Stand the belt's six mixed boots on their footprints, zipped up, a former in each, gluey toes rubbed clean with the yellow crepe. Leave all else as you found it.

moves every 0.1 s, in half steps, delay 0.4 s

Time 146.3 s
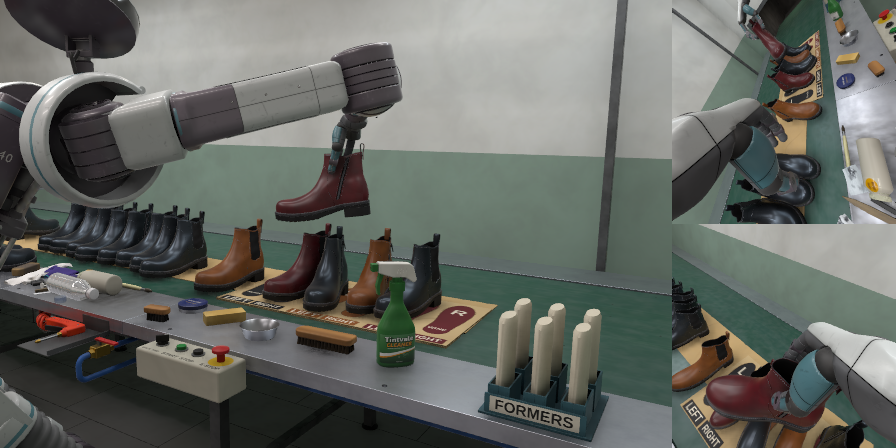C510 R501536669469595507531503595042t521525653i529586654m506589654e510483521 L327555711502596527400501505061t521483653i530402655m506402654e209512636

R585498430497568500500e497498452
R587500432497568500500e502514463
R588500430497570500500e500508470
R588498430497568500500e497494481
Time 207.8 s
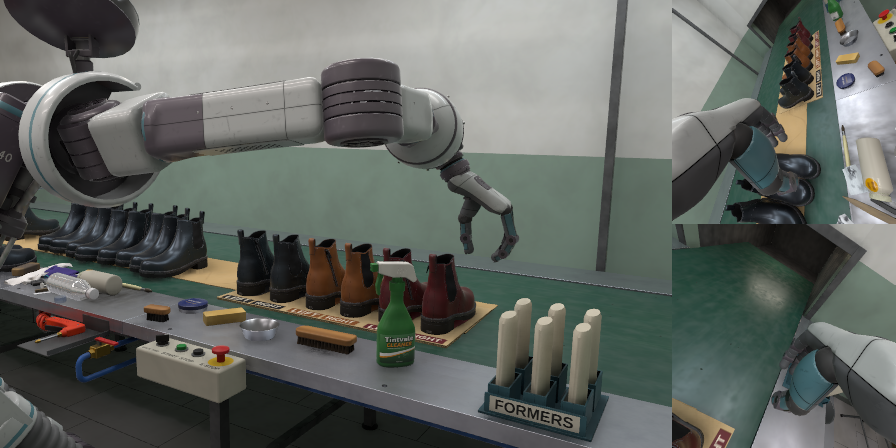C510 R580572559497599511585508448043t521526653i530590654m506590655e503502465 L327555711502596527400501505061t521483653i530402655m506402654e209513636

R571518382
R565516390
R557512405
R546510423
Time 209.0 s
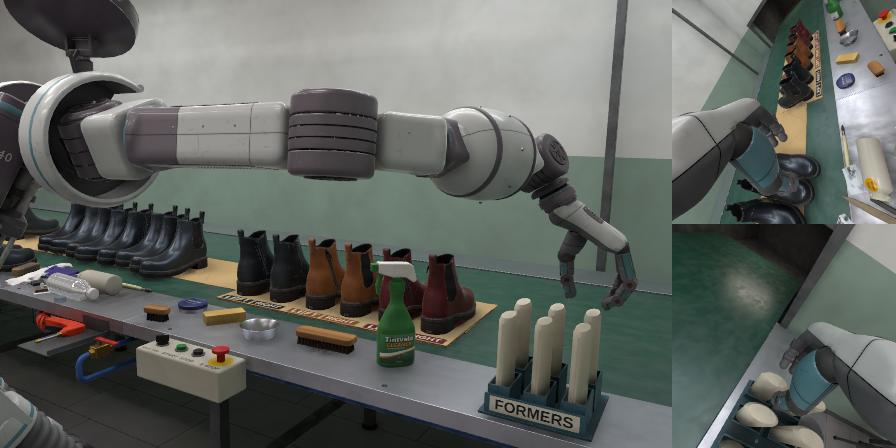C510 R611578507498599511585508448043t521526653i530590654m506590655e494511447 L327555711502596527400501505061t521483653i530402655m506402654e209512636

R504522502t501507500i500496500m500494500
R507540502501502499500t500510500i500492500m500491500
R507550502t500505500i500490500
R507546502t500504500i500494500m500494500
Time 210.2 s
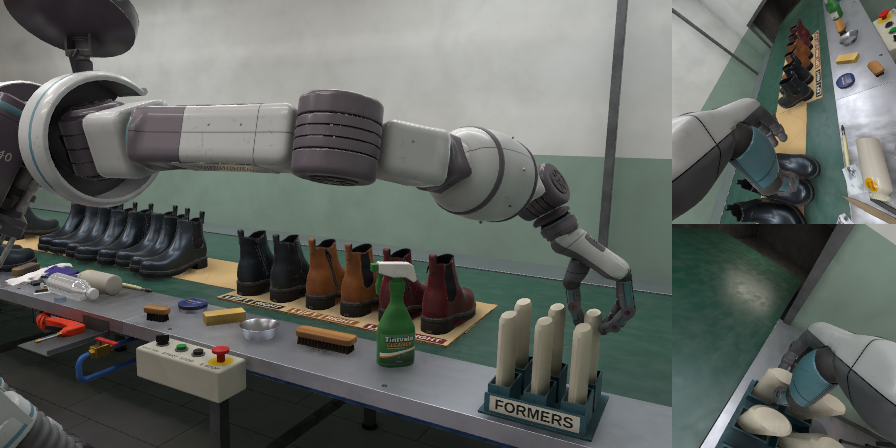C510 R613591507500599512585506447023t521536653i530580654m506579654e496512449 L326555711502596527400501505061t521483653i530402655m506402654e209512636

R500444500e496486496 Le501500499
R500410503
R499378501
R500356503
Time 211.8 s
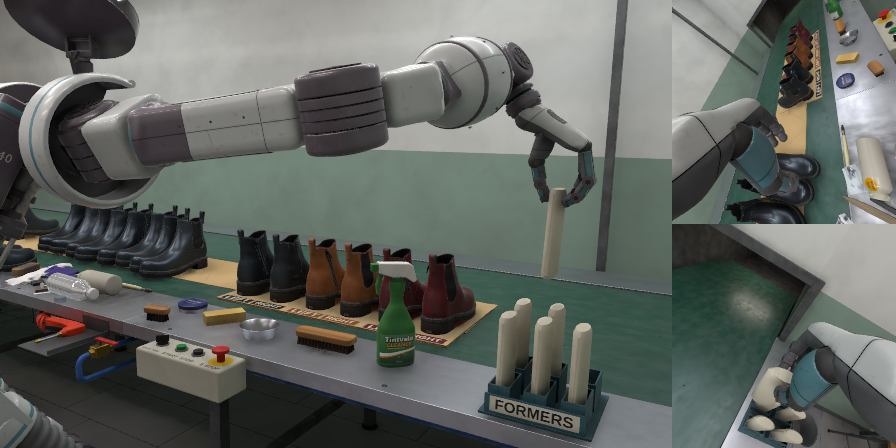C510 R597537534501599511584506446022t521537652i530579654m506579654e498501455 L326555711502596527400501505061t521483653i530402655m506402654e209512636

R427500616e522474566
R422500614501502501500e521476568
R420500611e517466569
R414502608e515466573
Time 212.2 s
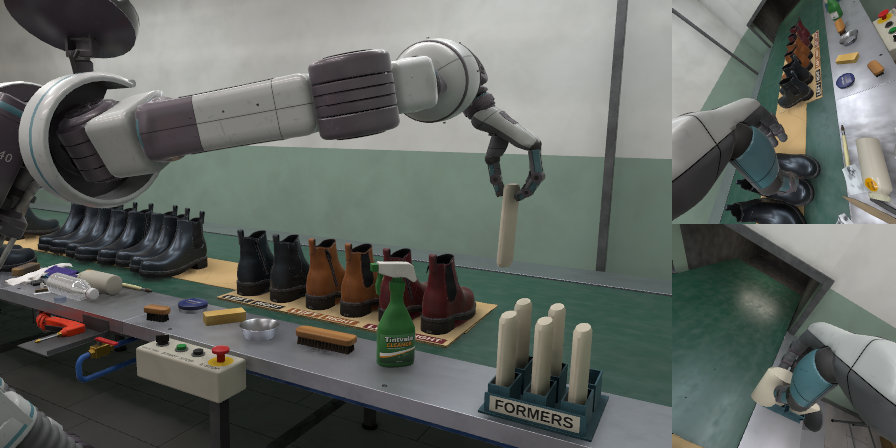C510 R582538558500599511584506445022t521537652i530579654m506579654e503496466 L326555711502596527400500505061t521483653i530402655m506402654e209513636

R412500605e512464576
R409500602t502511497i500491497e512474578
R408500598e509472581
R404502596e507478582
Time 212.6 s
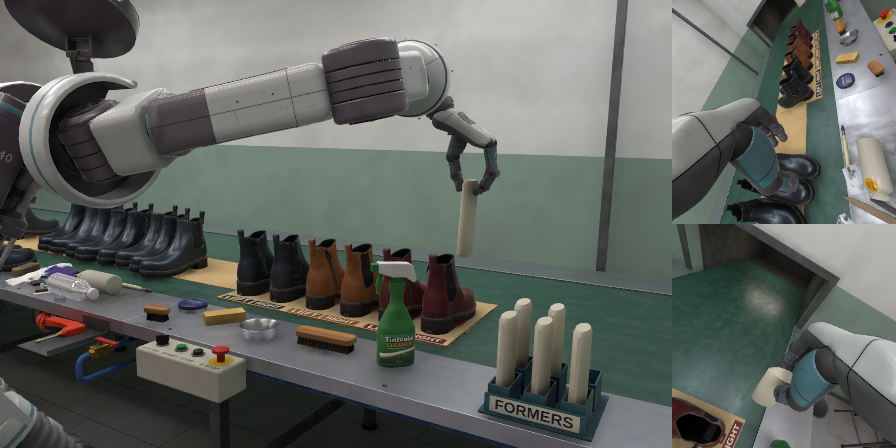C510 R566538582501599511583506445022t521537652i530579654m506579654e507490480 L327555711502596527400500505061t521483653i530402655m506402654e209513636

R401502593e505478585
R397502591500500503500e502480588
R397498589e497478592
R395502587e491472594
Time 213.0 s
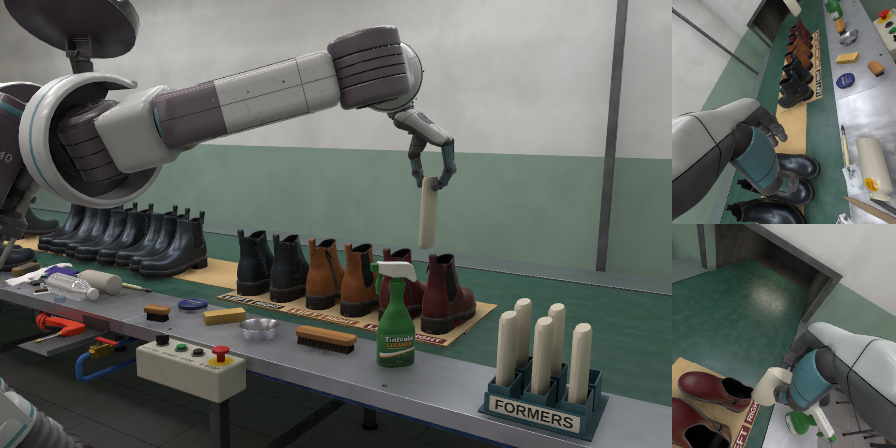C510 R547538602501599511583506445022t521536652i530579654m506578654e509484497 L326555711502596527400500505061t521483653i530402655m506402654e209513636

R394502586e486468597
R393500587e473448601
R395502587e465446605
R395498587e464460606
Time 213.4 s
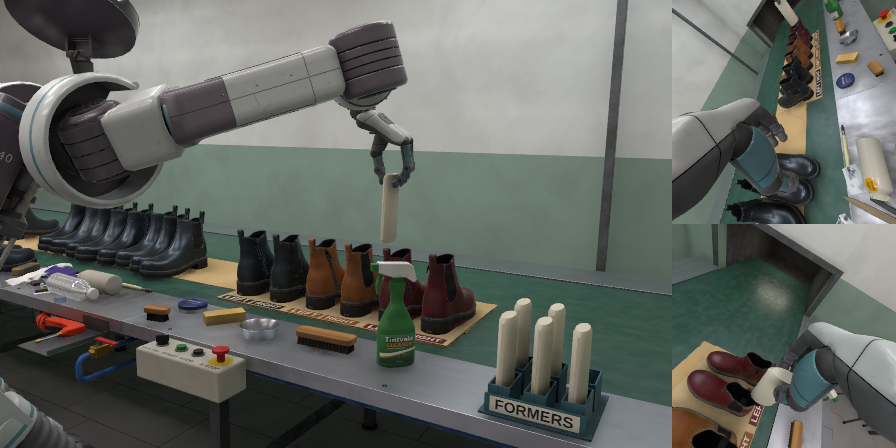C510 R526539621500599511583506444022t521536652i530579654m506578654e509479516 L326555711502596527400500505061t521483653i530402655m506402654e209513636

R395500587e458464606
R395502587e448458607
R395500587e446466604
R394500586e447486605
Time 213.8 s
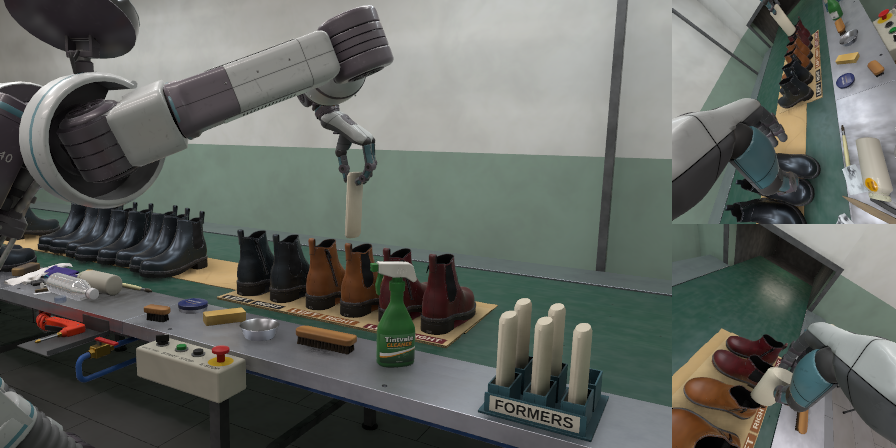C510 R504539639500599511583506444022t521536652i530579654m506578654e503470537 L326555711502596527400500505061t521483653i530402655m506402654e209513636

R394502586e440490606
R395500587e422468601
R395500587e416472598
R395500587e422492595
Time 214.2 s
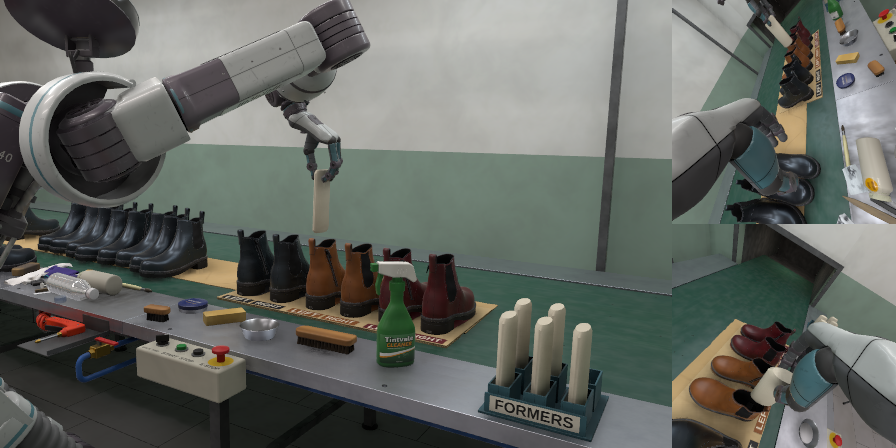C510 R482540658500599511583506445022t521536652i530579654m506578654e493464560 L326555711502596527400500505061t521483653i530402655m506402654e209513636

R397502586e426510591
R407500579503500500500e428510582
R416502568e433514572
R432498556e451524559
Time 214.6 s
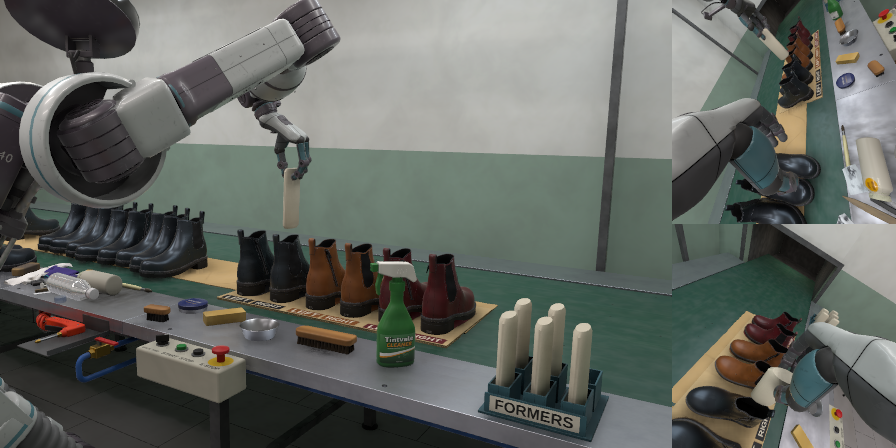C510 R460540676500599510583506445022t521536652i530579654m506578654e477460582 L326555711502596527400500505061t521483653i530402655m506402654e209513636

R446502544e471542548
R463502531e484540536
R478502520e493532522
R490500509
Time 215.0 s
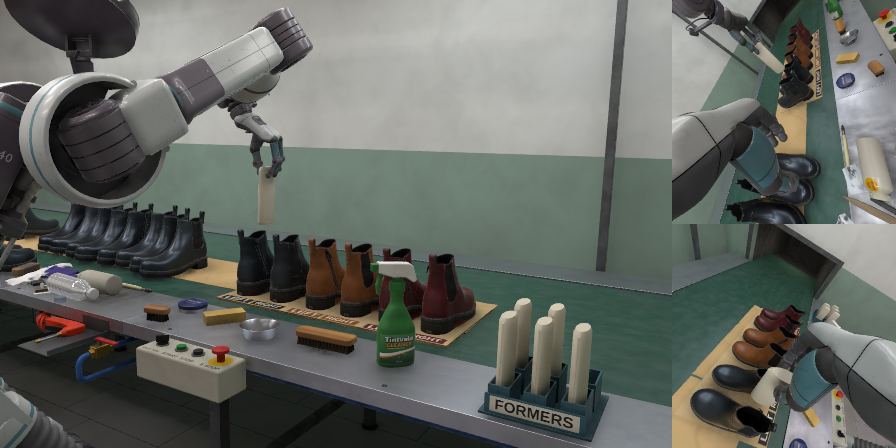C510 R443540691500599511583506444022t521536652i530579654m506578654e463463597 L326555711502596527400500505061t521483653i530402655m506402654e209513636

R496502501500500500500
hold
hold
R489520491497502497500e511532506
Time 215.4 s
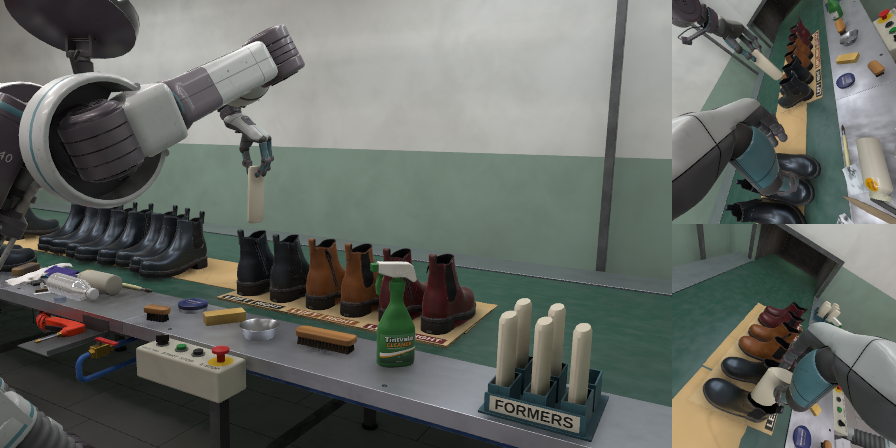C510 R437540696500599511583507445022t521536652i530579654m506578654e461470603 L327555711502596527400501505061t521483653i530402655m506402654e209514636

R481544485496502493500e508548517
R484580488e516576521
R493600495e522590518
R497618497e520594517
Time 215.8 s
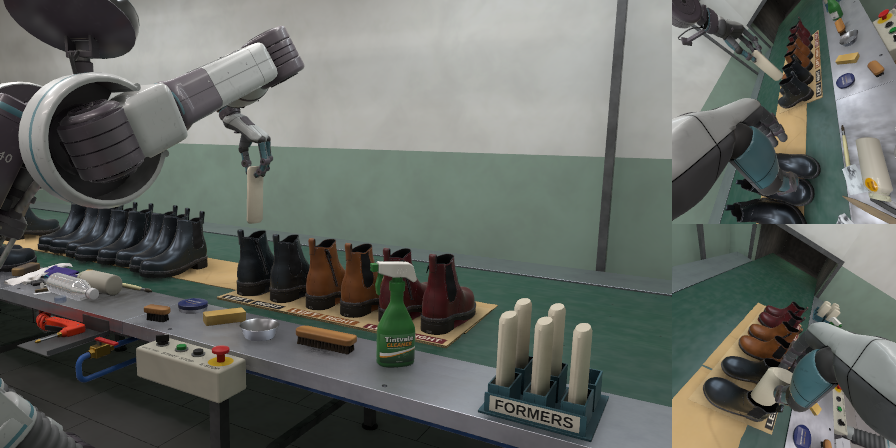C510 R437541695501599511583506444022t521536652i530579654m506578654e462472603 L326555711502596527400501505061t521483653i530402655m506402654e209513636

R500616500e516598515 Le500496500
R499604499e512588510
R499590499e511582506
R499564501500500500500e505572506
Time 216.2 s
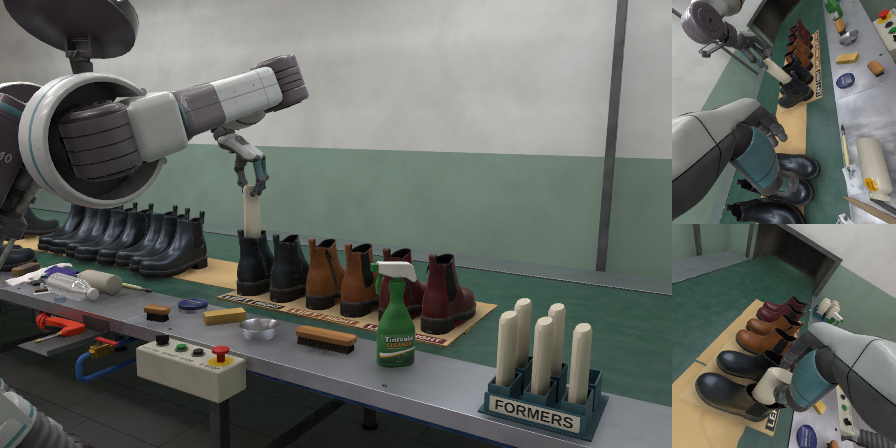C510 R435560693503599509583503444022t521536652i530579654m506578654e465489607 L326555711502596527400501505061t521483653i530402655m506402654e209513636

R499550499e504560504
R500528500e501528501
R500518500
R500510500
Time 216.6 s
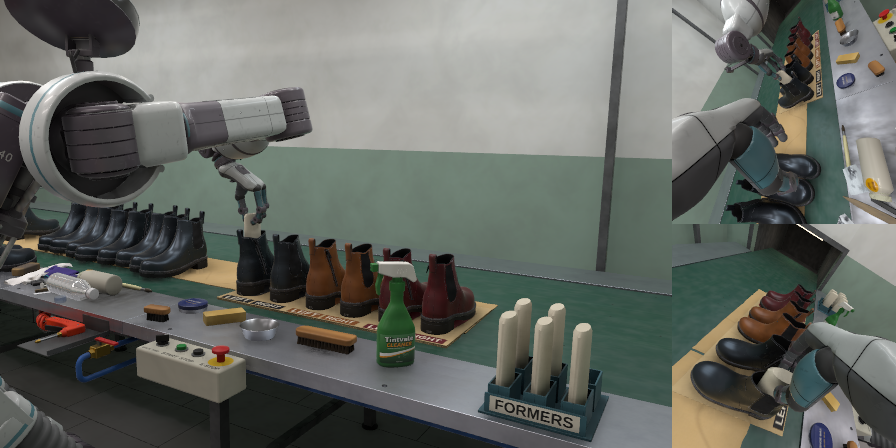C510 R434579693503600509583503444022t521536652i530579654m506578654e467506609 L326555711502596527400501505061t521483653i530402655m506402654e209513636

hold
hold
Rt501511498i499490497m501498500
Rt501508499i499492498
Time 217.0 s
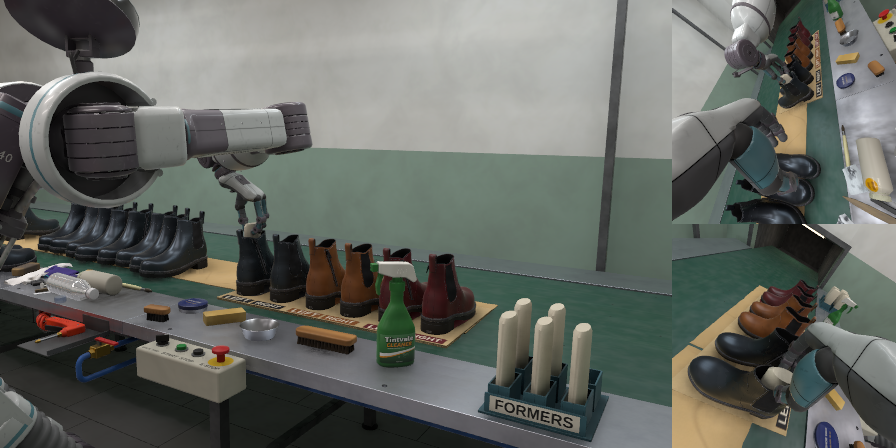C510 R435583693503600509582503444022t522536652i530579654m506578654e468510609 L326555711502596527400501505061t521483653i530402655m506402654e209513636

R499504501t500503500i500497500m500499500
R499502501t500500499i501500500m499500500
Rt500499500i501501500
R499500501m500501500
R500498500t500499500i500501500
R500490500t500497500i500503500m500503500
R500468500t500493500i499507500m500510499
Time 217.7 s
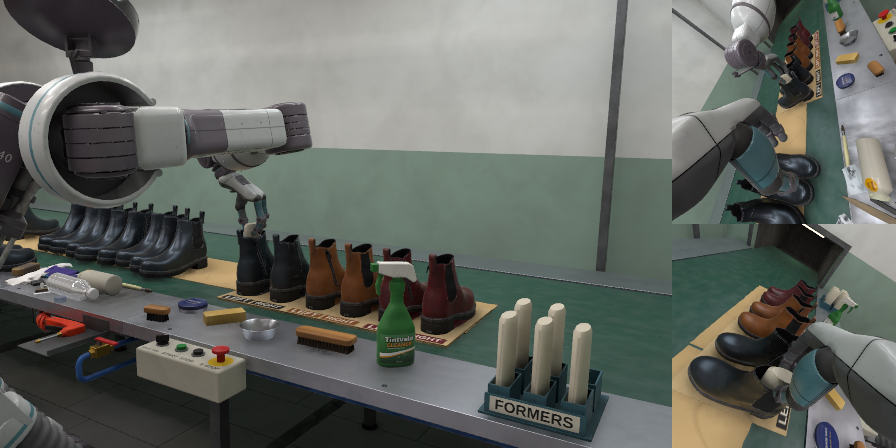C510 R435583693503600509582503444024t522535653i530580654m505579654e468510609 L326555711502596527400501505061t521483653i530402655m506402654e209513636

R503446497t500492500i499508500m500510500
R526434481m500507500e521440478
R554438459e537400455
R584456437e548374431 Le500500500
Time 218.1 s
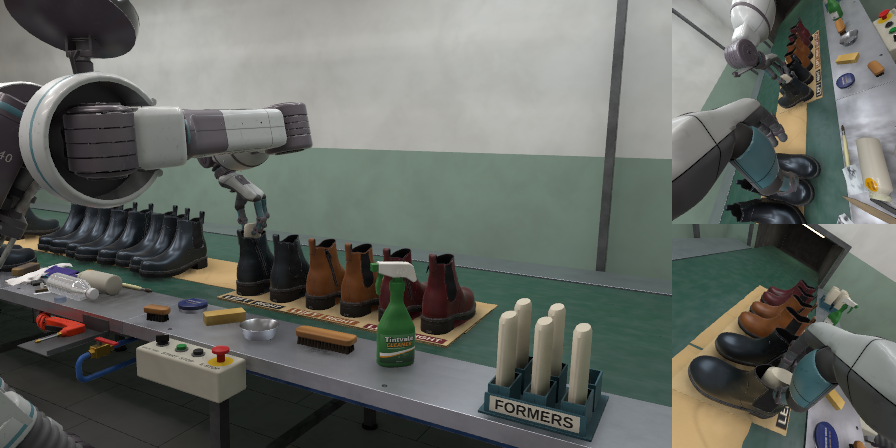C510 R434582693503600509583503444029t521533653i530583654m506581654e468509609 L326555711502596527400501505061t521483653i530402655m506402654e209513636

R601480421500500503500e565404414
R612496415e578450405
R613502413498498504500e581474399
R613500416e563456402
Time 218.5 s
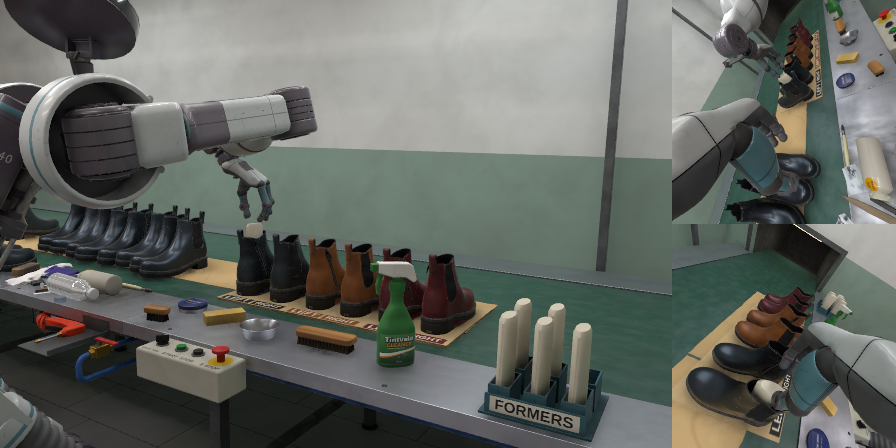C510 R441569688504599510583503444043t521526653i529590654m505590654e474491600 L326555711502596527400501505061t521483653i530402655m506402654e209513636

R610498416e556458401
R607496416500500500500e557476396
R609498414499498501500e559492389
R612500415e552494391
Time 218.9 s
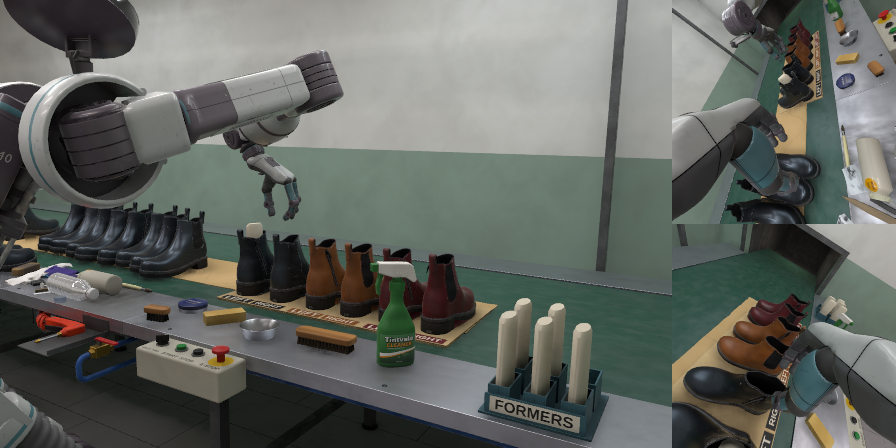C510 R464568670501599510583504445043t521526653i529590654m505590654e489481580 L327555711502596527400501505061t521483653i530402655m506402654e209513636

R612502415499498501500e546500390
R610498419e542504389
R609500417501500501500
R609498417
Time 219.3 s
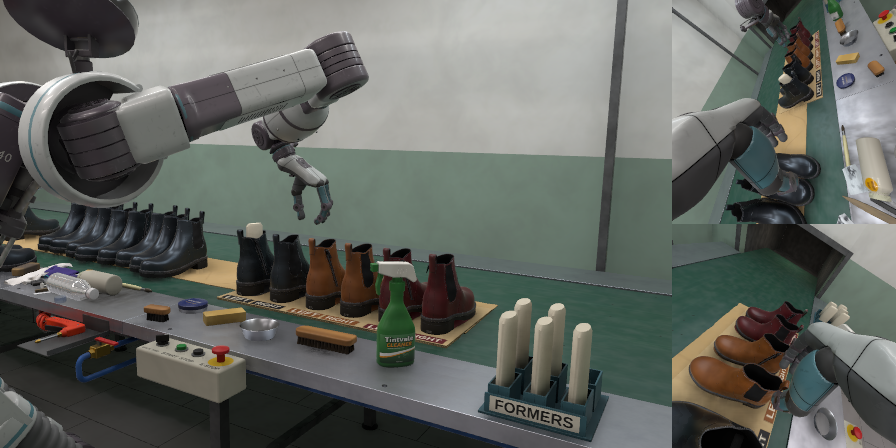C510 R486568653500600510584505446043t521526653i529590654m505590654e500478557 L326555711502596527400501505061t521483653i530402655m506402654e209513636

R609500414500500500500
R610500416500498500500
R610500416e513516399
R607500413500500500500e507514401
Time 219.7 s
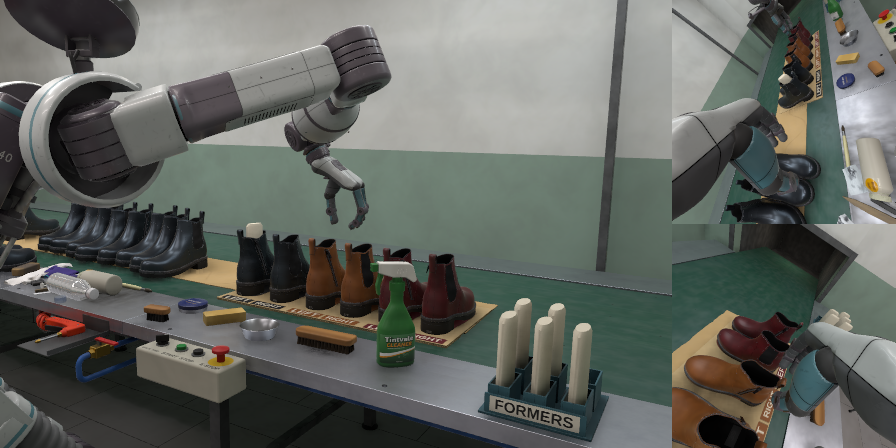C510 R509568635499599510584506446043t521526653i529590654m505590654e508480534 L326555711502596527400501505061t521483653i530402655m506402654e209513636

R603500411500500500500e503514402
R599504404e500520402
R595504400500498500500e496522401
R588506395e493532398
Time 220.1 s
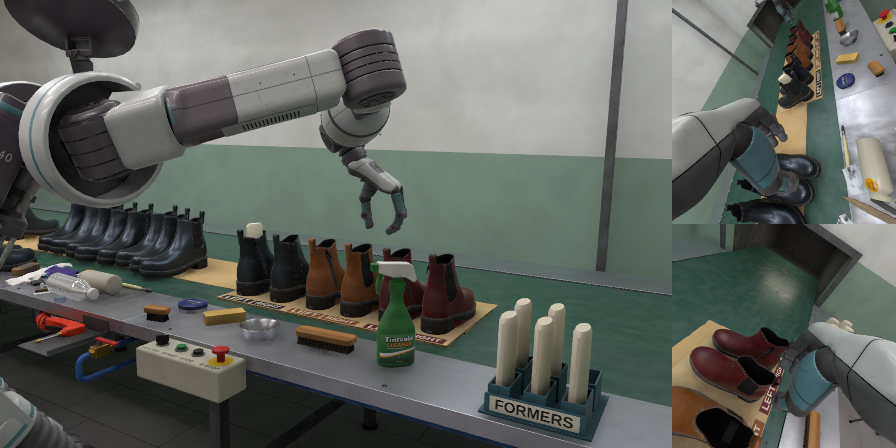C510 R531568617498599510584507447043t521526653i529590654m505590654e511484512 L327555711502596527400501505061t521483653i530402655m506402654e209513636

R582508391e491548395
R576510385
R569512380
R562510378
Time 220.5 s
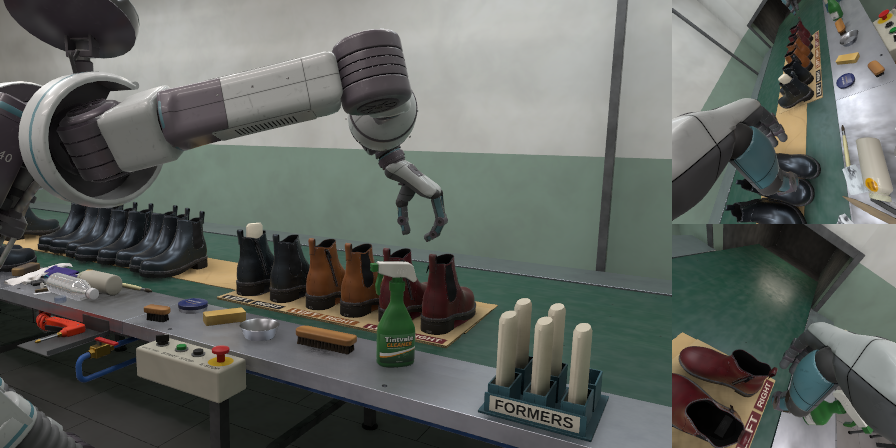C510 R551568597497599510585508448043t521526653i529590654m505590654e510489491 L326555711502596527400501505061t521483653i530402655m506402654e209513636

R557512375500500500500e468534402
R553514374
R550514373
R546518372
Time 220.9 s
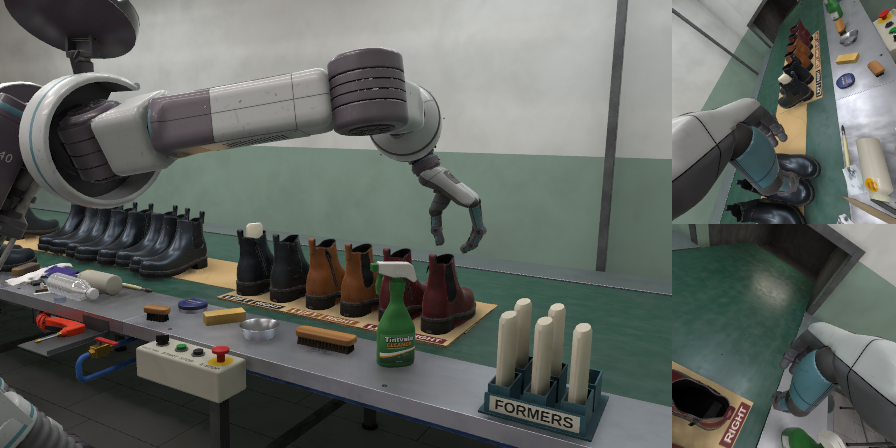C510 R566570573497599510585508448043t521526653i529590654m505590654e505499470 L327555711502596527400501505061t521483653i530402655m506402654e209513636

R547516371
R548514372
R548514372
R548514372
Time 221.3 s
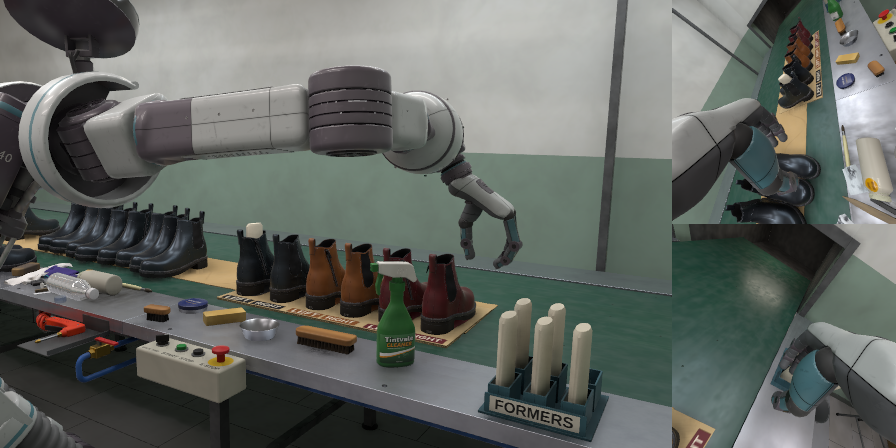C510 R577573546496599510585509448043t521526653i529590654m505590654e497507452 L326555711502596527400501505061t521483653i530402655m506402654e209513636

R547516373
R542514383
R537512396
R531508415
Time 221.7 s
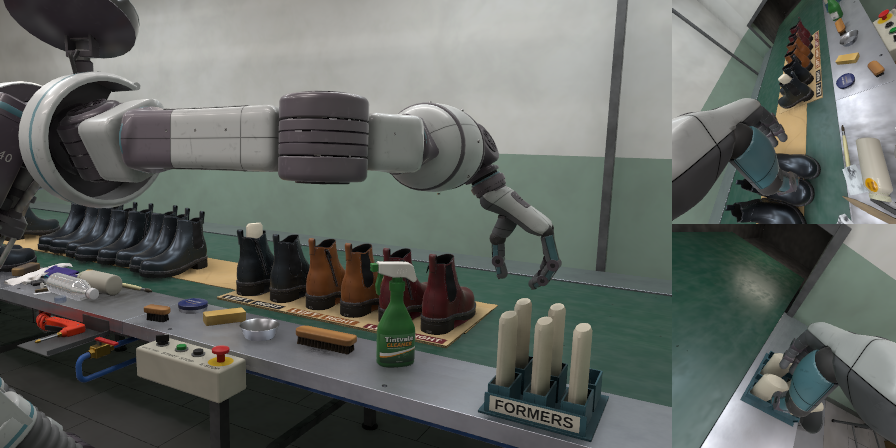C510 R587576520496599511585509448043t521526653i529590654m505590654e488514438 L326555711502596527400501505061t521483653i530402655m506402654e209513636

R526506433
R518506454
R511504471499500499500
R505502485e494508497
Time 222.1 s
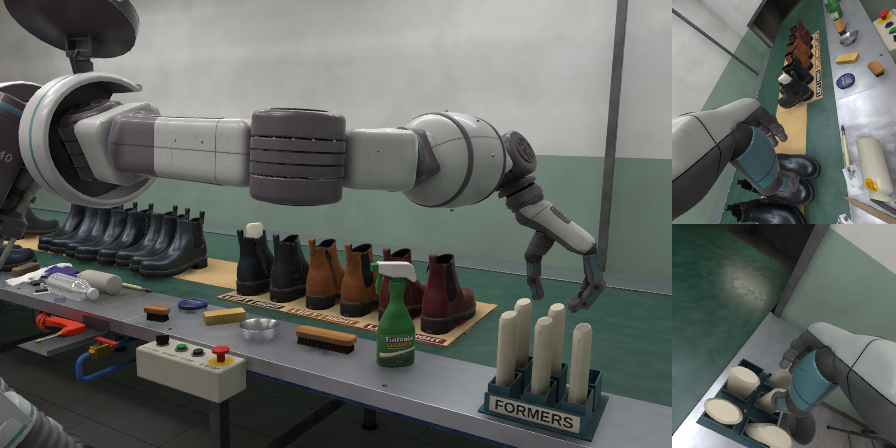C510 R595579496496599511585509448043t521526653i529590654m505590654e482518431 L326555711502596527400501505061t521483653i530402655m506402654e209513636

Re496508498
hold
hold
R503522500t500501500i500499500m500499500
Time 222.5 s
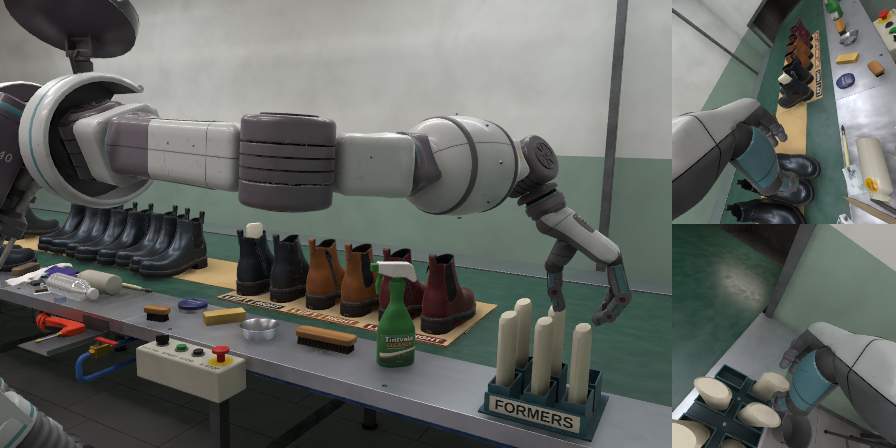C510 R598580487496599511585509448044t521526653i529590654m505590654e480519430 L326555711502596527400501505061t521483653i530402655m506402654e209513636

R507540502t500505500i500495500m500495500
R507550502t500508500i500492500m500492500
R506544500501502499500t500510500i500490500m500490500
R503534500t500499500i501500500m501500500
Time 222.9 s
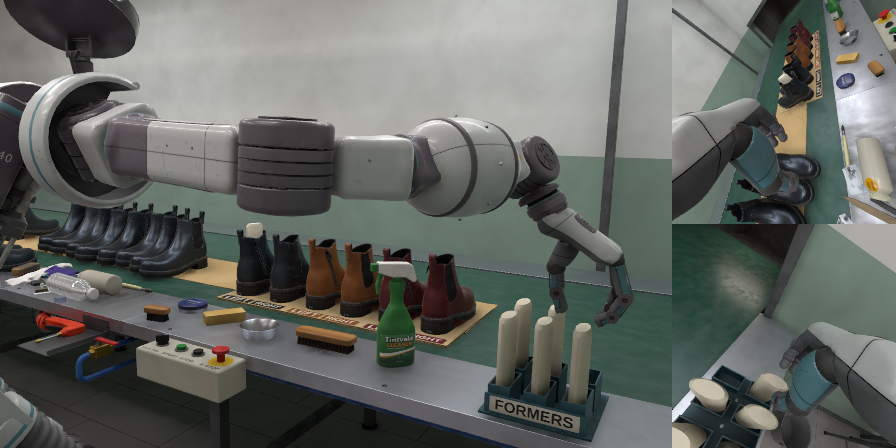C510 R598580487497599510585508448043t521526653i529590654m505590654e480519430 L326555711502596527400501505061t521483653i530402655m506402654e209513636

R503522500t500503500i500497500m500499500
Rt500497500i501500500m500498500
Rt500498500i500501500
Ri500502500m500495500
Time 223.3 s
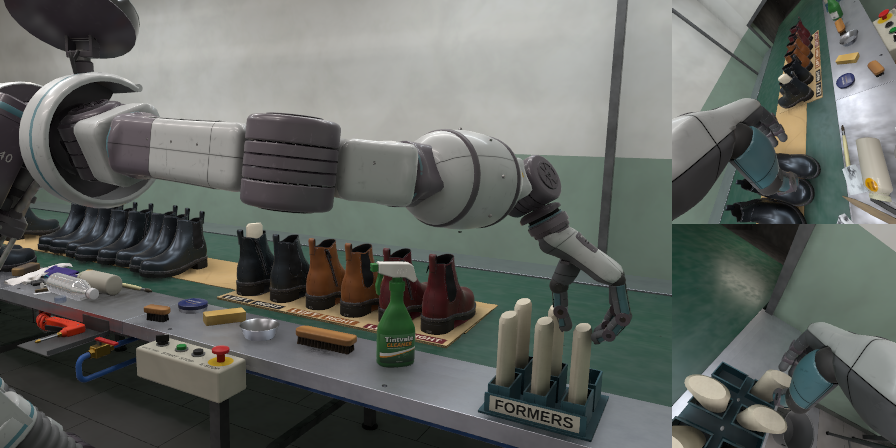C510 R600589487497599511584508447026t521534653i529581655m506581654e481519431 L327555711502596527400501505061t521483653i530402655m506402654e209513636

Rt500505500i500497500m500501500
Rt501511498i500492498m500500499
Rt500500501i500499500m500499500
Rt500499500i500499500m500499500
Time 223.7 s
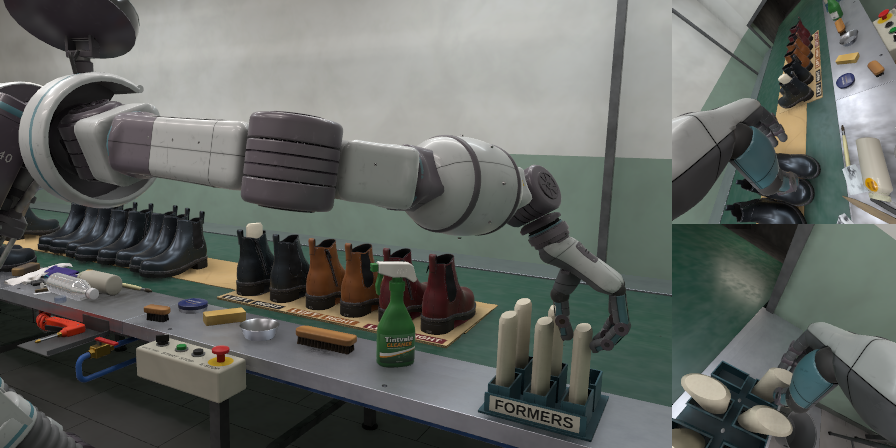C510 R600591487497599511584508447029t521532653i530583655m506580654e482519431 L326555711502596527400501505061t521483653i530402655m506402654e209513636

Rt501505499i500496499m500498500
Rt501513497i499492498m500497499
Rt501514497i499492498
Ri500492498m500496499
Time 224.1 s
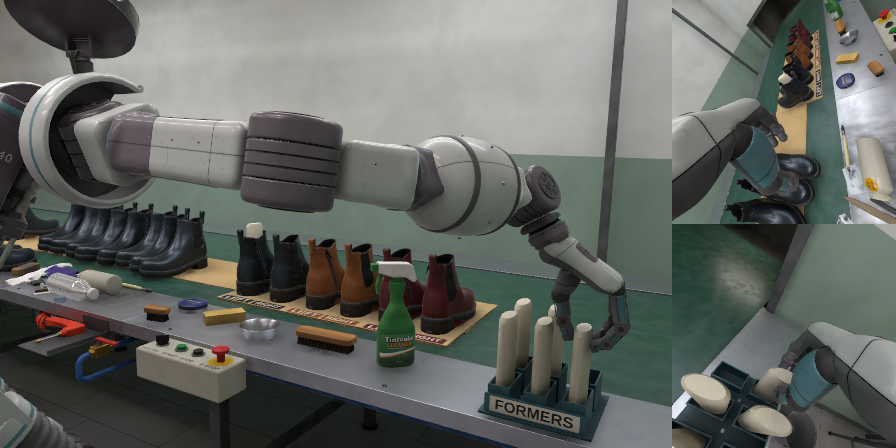C510 R600591487497599511584508447025t521534653i530581654m506579654e482519431 L326555711502596527400501505061t521483653i530402655m506402654e209513636

Ri500491497
R500484500m501495498
R500456500i500491498
R501420501
